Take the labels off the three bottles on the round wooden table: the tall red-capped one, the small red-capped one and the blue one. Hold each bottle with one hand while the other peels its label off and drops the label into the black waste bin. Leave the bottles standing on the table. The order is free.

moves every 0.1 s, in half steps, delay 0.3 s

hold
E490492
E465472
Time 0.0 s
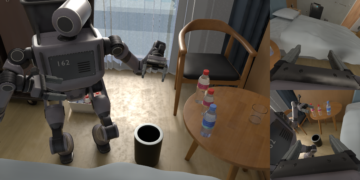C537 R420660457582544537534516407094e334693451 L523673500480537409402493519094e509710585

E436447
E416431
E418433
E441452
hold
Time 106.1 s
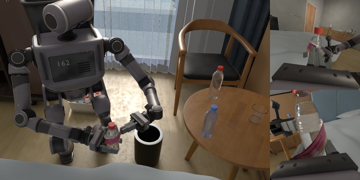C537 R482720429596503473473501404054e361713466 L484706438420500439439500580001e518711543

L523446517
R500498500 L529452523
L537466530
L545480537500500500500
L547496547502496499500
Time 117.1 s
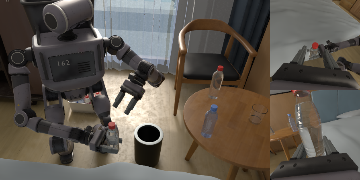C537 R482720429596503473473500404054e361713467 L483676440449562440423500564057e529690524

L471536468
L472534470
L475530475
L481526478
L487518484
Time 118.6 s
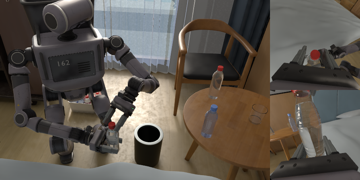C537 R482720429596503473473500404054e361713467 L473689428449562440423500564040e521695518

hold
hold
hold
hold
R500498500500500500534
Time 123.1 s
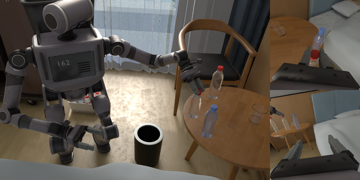C537 R456719436596504473473500404088e335718477 L592688493551561440424500435029e530693577

L536518519500490500500
L520518512500494500500
L509514504
L503510501499498498500
L500506500
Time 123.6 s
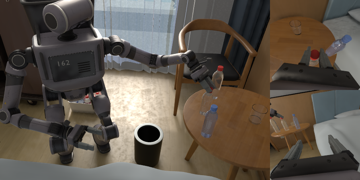C537 R456719436596504473473500404088e335718477 L605693501559562448434500425029e530693577

L498502501500500500500
hold
L500502500500500500528
hold
hold
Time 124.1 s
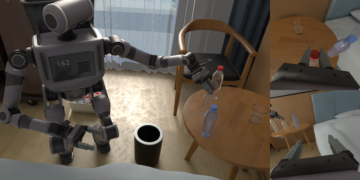C537 R456719436596503473473500404088e335718477 L606694501560561448434500425029e530694577

hold
hold
hold
hold
hold
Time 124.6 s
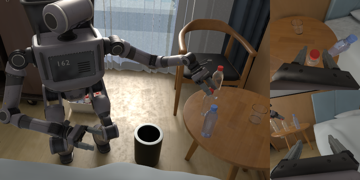C537 R455719436596504473473500404088e335718477 L606695501560561448434500425057e530694577

hold
hold
hold
hold
R500502500
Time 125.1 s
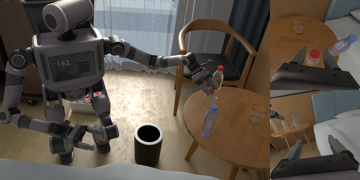C537 R455719436596504473473500404088e335718477 L606695501560561448434500425057e530694577

hold
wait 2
L494492506
L488482511
L480468518
L471458523
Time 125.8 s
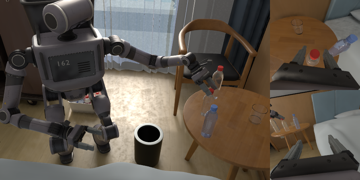C537 R456720436596504473473500404088e335718477 L605694501560561448434500425057e529694578

L463450527
L456448531
L447448532
L439452531
L438456532
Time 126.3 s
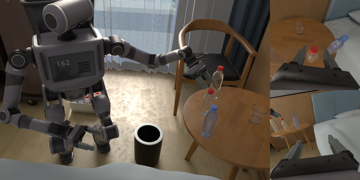C537 R455720436596503473473500404088e335718477 L598684507560561448434500424057e528694581

L440460528
L454470521
L470482512
L485494506
L496498502
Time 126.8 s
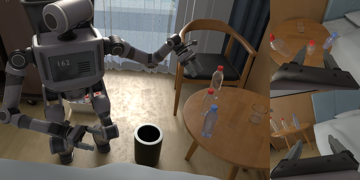C537 R455720436596503473473500404088e335718477 L581671516560561448435500424057e526695583

hold
hold
hold
hold
hold
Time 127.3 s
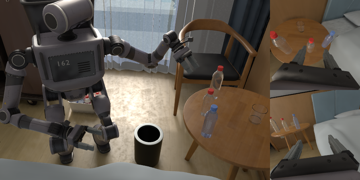C537 R455720436596504473473500404088e335718477 L580670516560561448434500424057e526695583

hold
hold
hold
hold
hold
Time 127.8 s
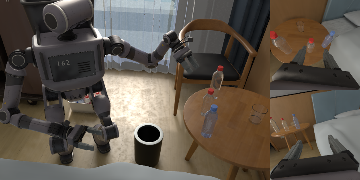C537 R455720436596504473473500404088e335718477 L580670516560561448434500424057e526695583

hold
hold
hold
hold
hold
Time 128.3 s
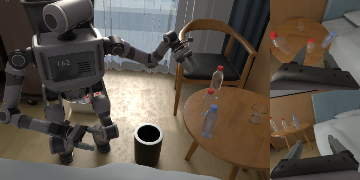C537 R455720436596504473473500404088e335718477 L580670516560561448434500424057e526695583

done
